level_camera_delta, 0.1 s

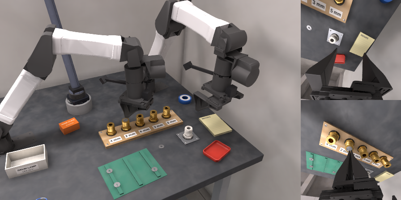R -85 536 718, 4 100 -2, 41 0 91, 2. L 185 495 723, -3 100 4, 80 0 60, 75. Camera 607, 0 55 83, 100 1 0

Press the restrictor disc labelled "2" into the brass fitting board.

R500500499 L500500500
